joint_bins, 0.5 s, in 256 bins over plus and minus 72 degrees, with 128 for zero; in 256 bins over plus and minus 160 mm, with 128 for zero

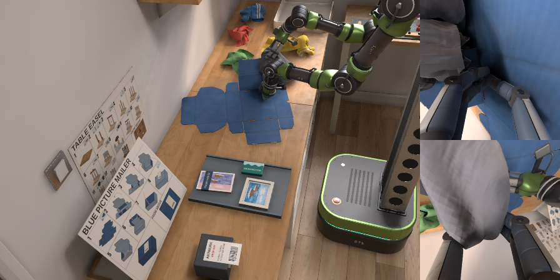R joints -11 3 108 -17 -76 -89, 581 -100 165, 41 49 -77, -43 85 31, 0, tips 0 -11 145, 12 0 145, -12 2 147. L joints -20 15 69 -3 -73 -49, 589 -22 12, 37 -61 -70, -14 71 -69, 0, tips 0 -3 141, 12 -9 146, -12 -5 148. Torso joints 683. Base. Camera 186 1494 1221, 31 -65 -70, -93 -35 -10

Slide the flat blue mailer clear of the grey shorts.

128 129 126 128 129 128 0 128 128 128 128 128 128 128 128 128 128 128 128 128 128 128 0 128 128 128 128 128 128 128 128 128 128 128 128 128
